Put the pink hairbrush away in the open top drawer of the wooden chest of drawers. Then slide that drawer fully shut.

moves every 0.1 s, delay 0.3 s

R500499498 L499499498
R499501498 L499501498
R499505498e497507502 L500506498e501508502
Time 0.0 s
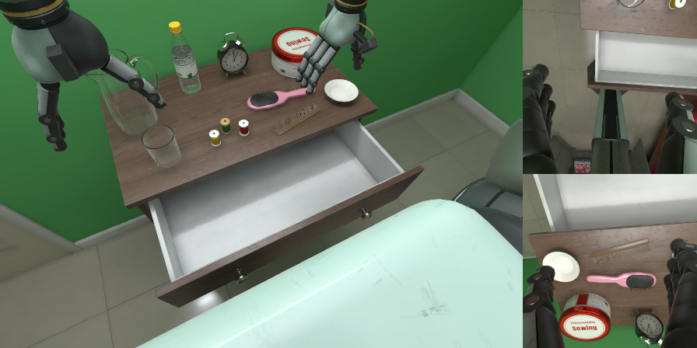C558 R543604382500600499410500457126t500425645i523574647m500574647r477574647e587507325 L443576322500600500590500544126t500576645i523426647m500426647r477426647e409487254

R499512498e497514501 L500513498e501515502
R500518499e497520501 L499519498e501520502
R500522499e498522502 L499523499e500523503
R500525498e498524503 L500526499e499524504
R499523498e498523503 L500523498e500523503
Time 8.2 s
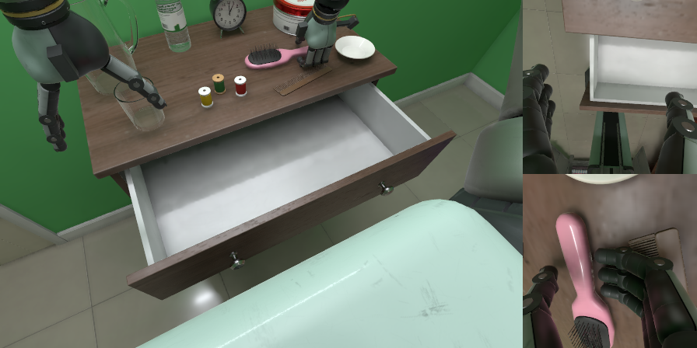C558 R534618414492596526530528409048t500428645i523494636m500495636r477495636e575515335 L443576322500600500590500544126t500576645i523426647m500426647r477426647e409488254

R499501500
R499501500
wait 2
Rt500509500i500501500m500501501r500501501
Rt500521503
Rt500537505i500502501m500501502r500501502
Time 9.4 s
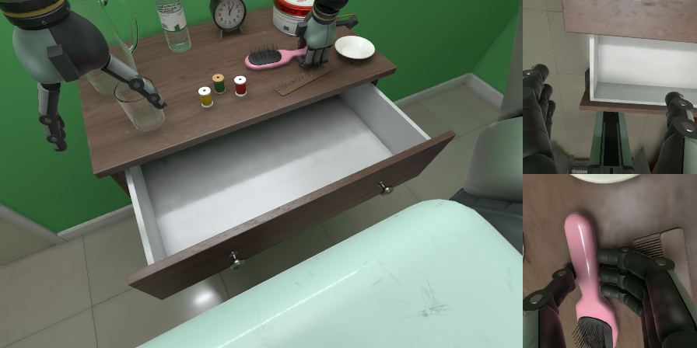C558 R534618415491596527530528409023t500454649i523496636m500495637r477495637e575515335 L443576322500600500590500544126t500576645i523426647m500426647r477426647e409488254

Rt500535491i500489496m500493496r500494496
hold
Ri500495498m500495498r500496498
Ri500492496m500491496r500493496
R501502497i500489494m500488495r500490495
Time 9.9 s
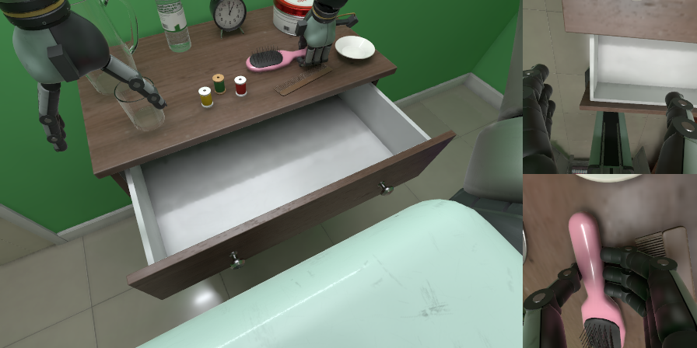C558 R534618415491596527530529409019t500462649i523499638m500499638r477498638e575515335 L443576322500600500590500544126t500576645i523426647m500426647r477426647e409488254

R501494496i500486492m500487494r500487493
R501483496r500487492
R501472494i500486491m500486491r500486491
R502467490i500485490m500485490r500485489
R504470490e506490492
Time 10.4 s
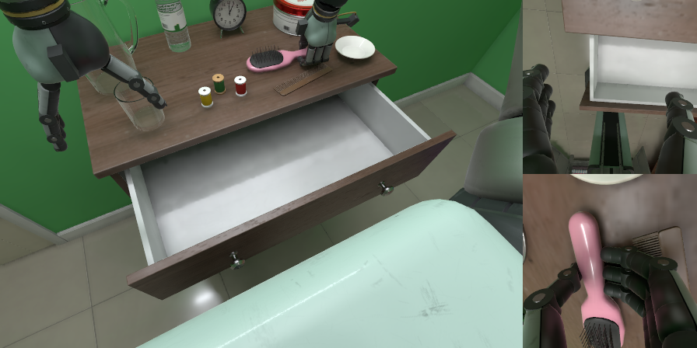C558 R534616414492596526530528409019t500462649i523499638m500499639r477497638e575514335 L443577322500600500590500544126t500576645i523426647m500426647r477426647e409488254

R503478492
R501488496
hold
hold
hold
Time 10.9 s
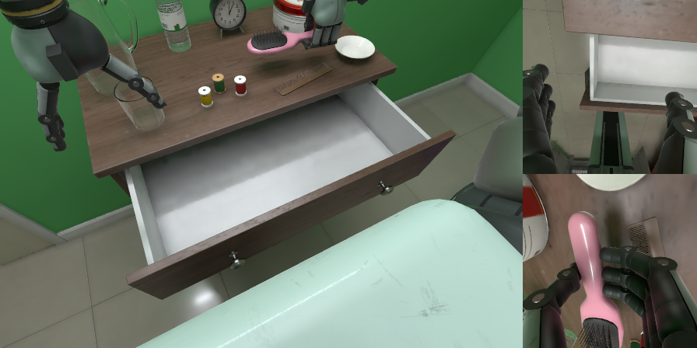C558 R535602411491596527530528409019t500461649i523498637m500498638r477496637e579507330 L443576322500600500590500544126t500576645i523426647m500426647r477426647e408487254

R505499486500499500500
R512499472500498500500
R519499461500497500500
R522499454500497500500
R523500451500497500500
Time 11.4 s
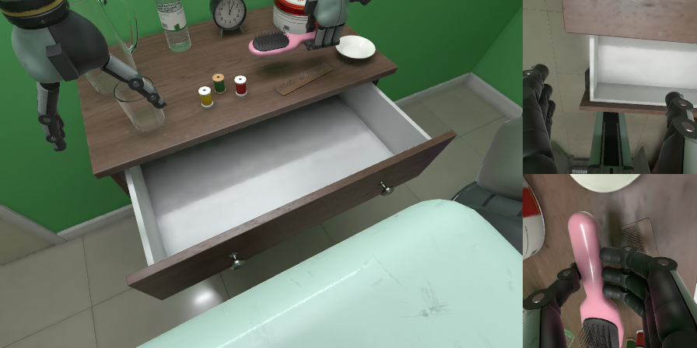C558 R537603407492596526531527409019t500461649i523498637m500498638r477496637e581507328 L443576322500600500590500544126t500576645i523426647m500426647r477426647e409487253

R522500452499496500500
R522502452499496500500
R522505453499496500500e540521474
R521515456499496499500e537529478
R519527461500497499500e531534483
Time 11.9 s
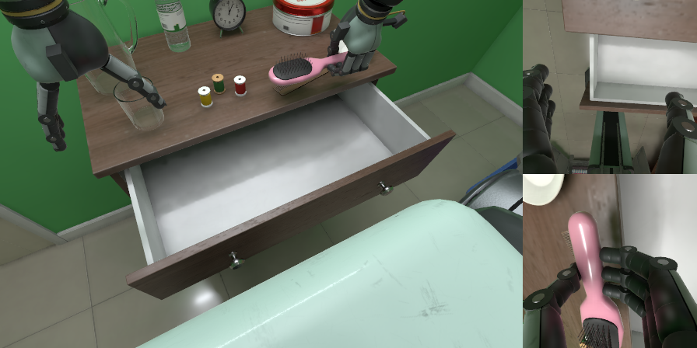C558 R548603383489596526537528411019t500461649i523498637m500498638r477496637e603507314 L443576322500600500590500544126t500576645i523426647m500426647r477426647e408488254

R512539473
R506546484
R503551492499500500500
R501551497
R500551498
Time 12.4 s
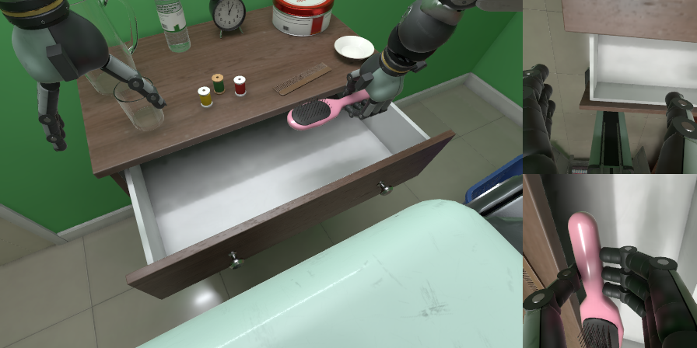C558 R557617364488596525541528413019t500461649i523498637m500498637r477496637e621523304 L443576322500600500590500544126t500576645i523426647m500426647r477426647e408488255

R500550498e492517517
R500546499e488507519
R499542499e484505521
R498531499e485502518
R499522499e489501513
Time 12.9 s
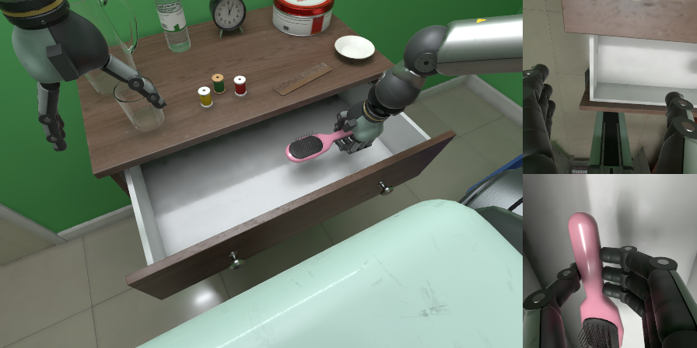C558 R558646362488596524541527413019t500461649i523498637m500498637r477496637e621537310 L443576322500600500590500544126t500576645i523426647m500426647r477426647e408488254

R499516499e490502511
R499513499e492504509
R499506499e496503505
R500501499e497501503
Re499501501
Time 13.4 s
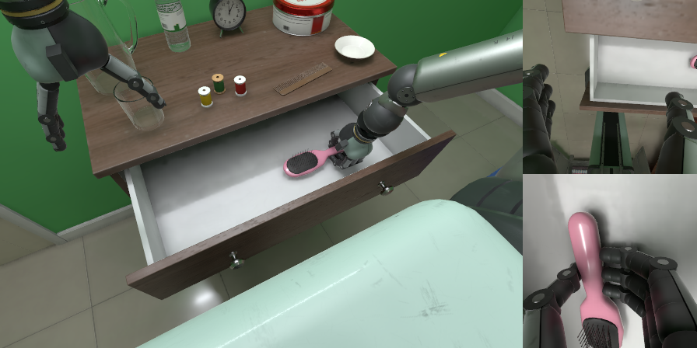C558 R558661362489596524541527413019t500461649i523498637m500498637r477496637e614538319 L443576322500600500590500544126t500576645i523426647m500426647r477426647e408487254

hold
Rt500529494i500497499m500497499r500498499 L501500498t500498500i500502500m500502500r500502500
Rt500511499i500499500m500499500r500499500 L510504493501502498500t500495500i500505500m500505500r500505500
R500498499t500499500i500499500m500499500r500499500 L521509486502504497500t500492500i500508500m500508500r500508500
R500487498i500499499m500499499r500499499 L531514479502506495500t500490500i500510500m500510500r500510500
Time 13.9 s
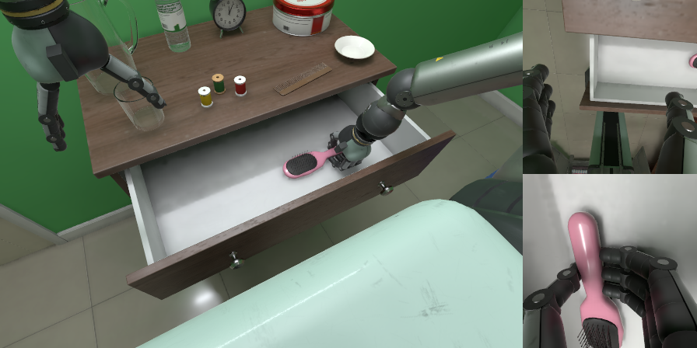C558 R558663362488596525541527413019t500461649i523498637m500498637r477496637e613539320 L443576322500600500590500544126t500576645i523426647m500426647r477426647e408488254

R500473498t500499500i500500499m500500499r500499499 L539517475502508494500t500490500i500511500m500511500r500511500
R501460499t500500499r500500499e515496481 L541518473503508493500t500491500i500511500m500511500r500511500
R501452499t500499499i500503500m500502500r500502499e516497479 L541518473503508493500t500493500i500511500m500511500r500511500
R500449498t500498498i500513504m500512503r500512503e512494482 L540518474502508493500t500494500i500511500m500511500r500511500
R501448499t500499497i500525507m500526507r500524507 L540518475502508493500t500494500i500511500m500511500r500511500
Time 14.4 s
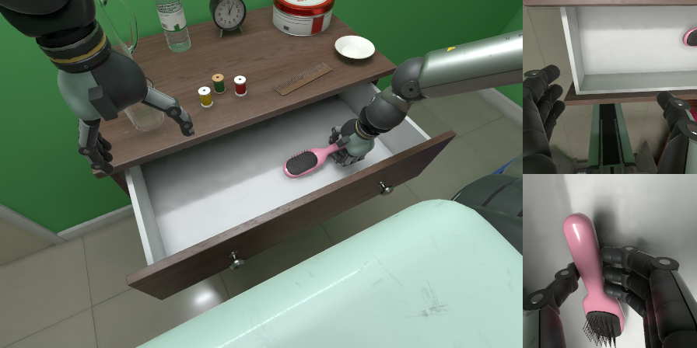C558 R558655362488596525541527413023t500458649i523500637m500499638r477498638e616538316 L459584312508600502594492534107t500564645i523439647m500439647r477439647e404491254

R502448500t500498497i500527507m500528507r500529508 L541519475503508493500t500493500i500511500m500511500r500511500
R502446501t500496498i500525505m500527505r500528506 L543520473503509493500t500492499i500511500m500511500r500511500e509509517
R503447504t500494499i500520503m500520502r500523503 L542519473502509493500t500491499i500505500m500505500r500505500
R504447509t500491500i500517502m500517502r500519502 L542519473502508493500t500490500i500505500m500505500r500505500
R505449513t500490500i500515501m500515501r500516501 L542519473503508493500t500490500i500503500m500503500r500503500
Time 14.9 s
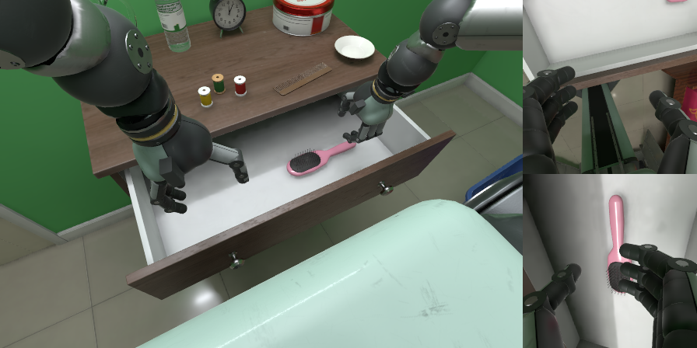C558 R557627363488596525541528413049t500457646i523523644m500523645r477521644e623532306 L482594299520598505596479518083t500555646i523455647m500455647r477455647e403497261

R505452515t500489499i500514500m500513500r500514500 L541520474503509492500t500494500i500501500m500501500r500501500
R505460514t500493500m500509500 L537527476503509493500t500491499i500506499m500506499r500506499e523518526
R503469510t500497500 L530535480502507494500t500500499i500501500m500501500r500501500e525523527
R502481506 L519543486502505496500t500498500i500501500m500501500r500501500
Rt500502500 L508548493502504497500t500498500
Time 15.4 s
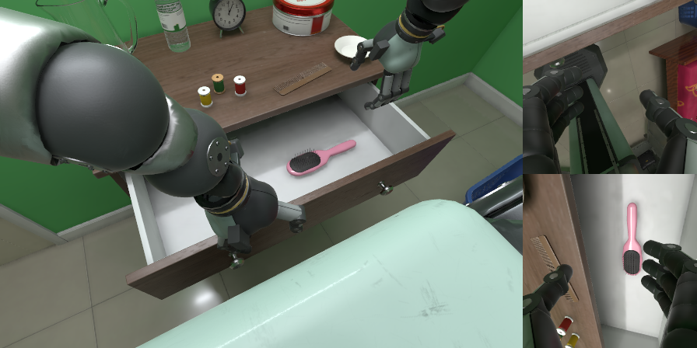C558 R560600370488596525541528413084t500445645i523547647m500547647r477547647e620517301 L506606285534594505594466501065t500544645i523461647m500461647r477461647e412503273

Rt500503500 L502543497
Rt500503500 L499533498501501498500
Rt500503500 L499519498
L498507498
hold
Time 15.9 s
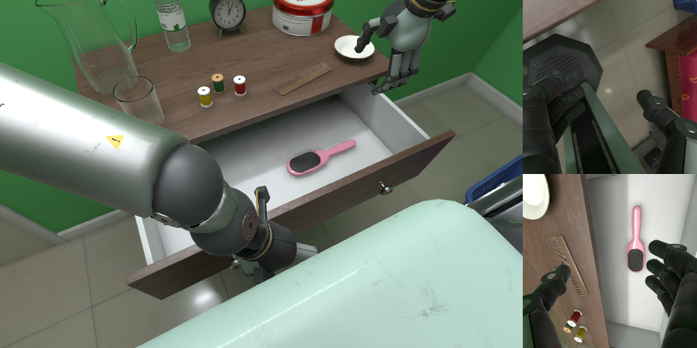C558 R561594373488596524541527413087t500445645i523551646m500550647r477551646e618512299 L513629280540592504592461493060t500540645i523463647m500463647r477463647e422519286

L500499499
L500499500
L497501506502502501500
L492503513505503502500e501494498
L489504519507504503500e501494498
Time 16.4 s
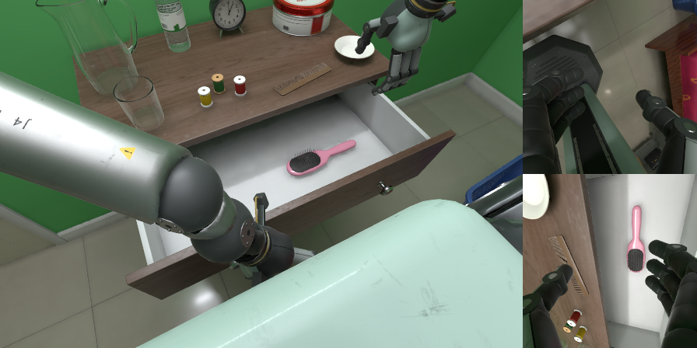C558 R561594373488596525541527413085t500447645i523551646m500550647r477551646e618513300 L513632280540591505591460492059t500540645i523463647m500463647r477463647e422524288

L489504522508504503500
L488505527510504505500
L486506531511506506500i500497500
L486507533511508507500
L485508535512509508500i500497500
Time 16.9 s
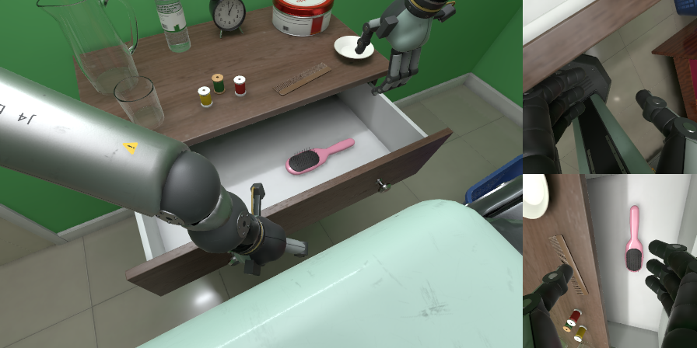C558 R561593373488596525541527413085t500447645i523551646m500550647r477551646e618513300 L509634287537592511592464484059t500540645i523465647m500463647r477463647e423522288

L484508537513509510500i500497499
L485508536512509510500i500496499e512498502
L484508534512509509500
L483508536513509509500i500493500e498510504
L483508537513509509500i500491501e493517505
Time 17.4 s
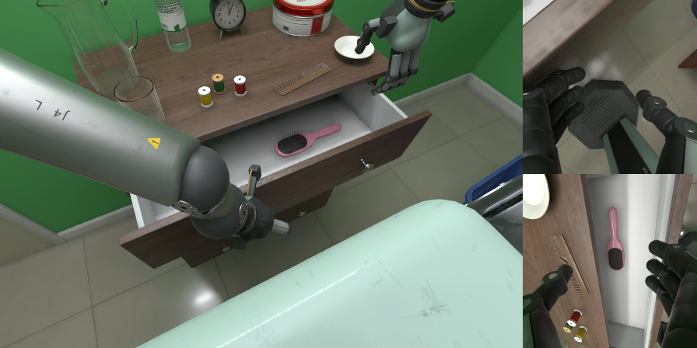C558 R561594373488596525541527413085t500447645i523551646m500550647r477551646e618512300 L502639303526592529593483468059t500540645i523464647m500463647r477463647e428521289

L482509537513509509500i500490501e490521505
L483509536512508509500i500488501e490521504
L483509534512508509500i500488501e489525504
L484508531511507508500i500487501e487520502
L486506529508505506500e488517501
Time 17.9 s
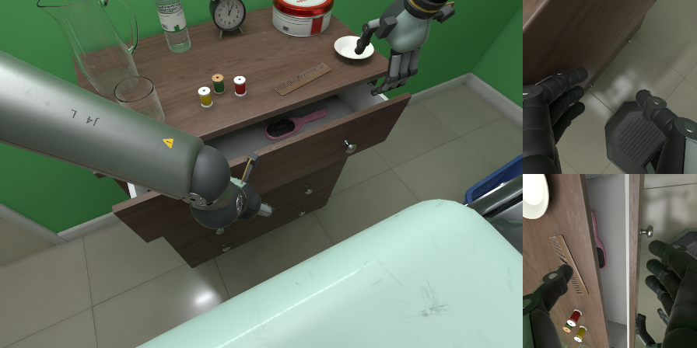C558 R561594373488596525541527413085t500447645i523551646m500550647r477551646e618513301 L493644322516586549587511452059t500540645i523467646m500463647r477463647e429527291

L488504527504503503500i500488500e483516499
L488502524502501501500e483513498
L489501523i500489500
L490501521500500500500
L489500521500499500500
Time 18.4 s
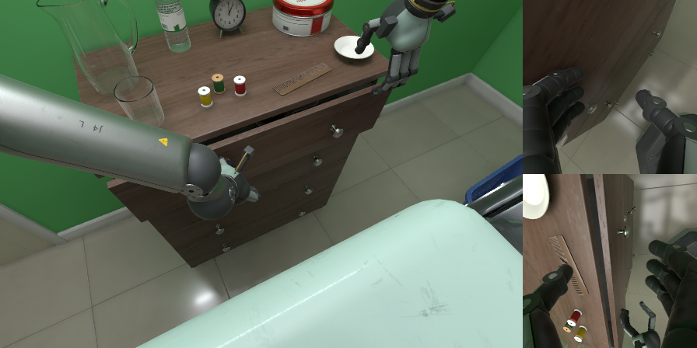C558 R561594373488596525541527413085t500447645i523551646m500550647r477551646e618513300 L487647335511579560581528448059t500540645i523463647m500463647r477463647e423537292

L490500520500499500500
L492500515
Li500490500
hold
hold
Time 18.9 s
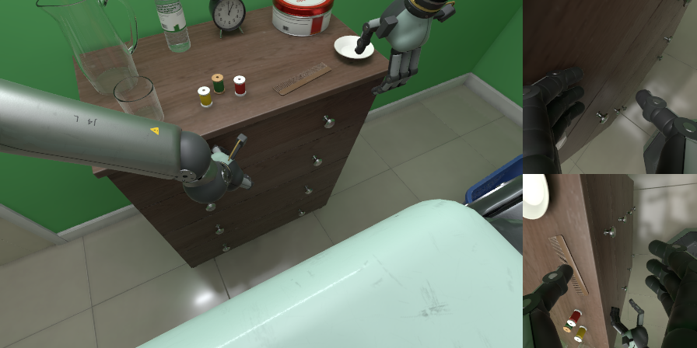C558 R561594373488596525541527413085t500447645i523551646m500550647r477551646e618513300 L483647345510578562581530450059t500540645i523463647m500463647r477463647e420538292

Rt500498500i500503500m500503500r500503500 L500498497t500502500i500485500m500497500r500497500
Rt500494500i500506500m500507500r500506500 L505496485t500505500i500480499m500494500r500494500
Rt500491500i500509500m500510500r500509500 L510495470t500509500i500477498m500491500r500491500
Rt500489500i500511500m500511500r500511500 L514493461t500511500i500488499m500489500r500489500
Rt500488500i500512500m500511500r500512500 L515493459t500513500i500496500m500488500r500488500
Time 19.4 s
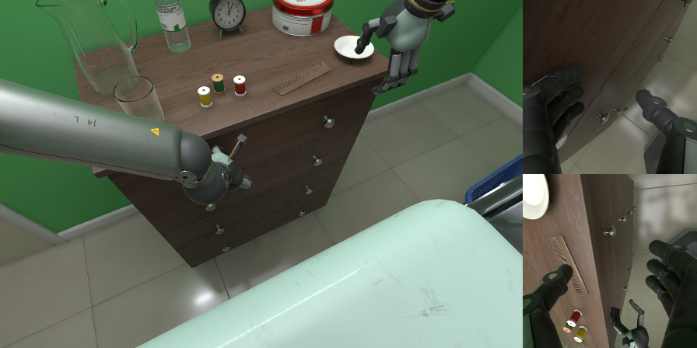C558 R561594373488596524541527413087t500447645i523552646m500552647r477552646e618512300 L483647343509577563581531450061t500540645i523458647m500462647r477462647e420538291

Rt500486499i500511500m500512499r500511500 L515494460t500513500i500499501m500488500r500488500
Rt500490500i500508500m500511499r500508500 L512495469t500513500i500497501m500488500r500488500
R499499500i500507500r500508500 L508496477t500513500i500493501m500488500r500488500e510506503
Rt500495500i500505500m500504500r500505500 L504498488t500512500i500491500m500488500r500488500e504507502
Lt500514500i500489500m500488500r500488500
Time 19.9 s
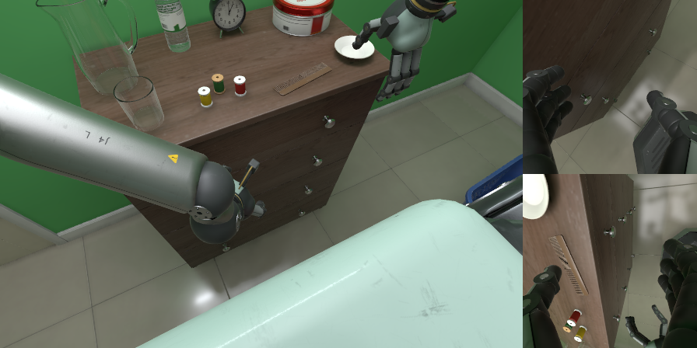C558 R561594372488596525541527413115t500433645i523567647m500566647r477566647e618513300 L489644325510578562581530450088t500553645i523442646m500448647r477448647e426537293

Li500491500m500490500r500490500
Li500493500m500493500r500493500
R500499498 Lt500504500
L500499498m500499500r500499500
Lt500502500
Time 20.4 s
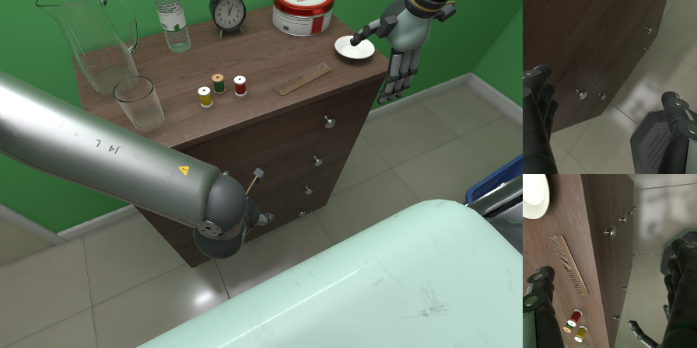C558 R561594373488596525541527413126t500424645i523574646m500574646r477574646e618512300 L492643319510578562581530450126t500572645i523428647m500428647r477428647e429539293

hold
hold
hold
hold
hold
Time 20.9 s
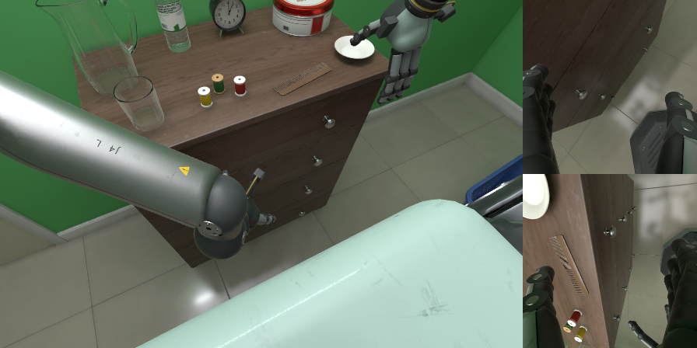C558 R561594373488596525541527413126t500424645i523574646m500574647r477574646e618512300 L492643319510578562581530450126t500576645i523426647m500426647r477426647e429539293

hold
hold
hold
hold
hold
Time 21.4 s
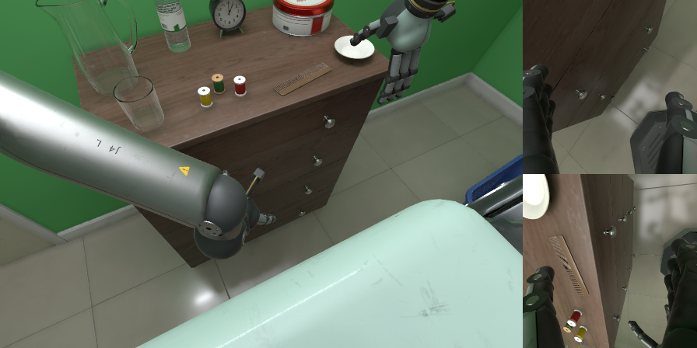C558 R561594373488596525541527413126t500424645i523574646m500574647r477574646e618512300 L492643319510578562581530450126t500576645i523426647m500426647r477426647e429539293

done
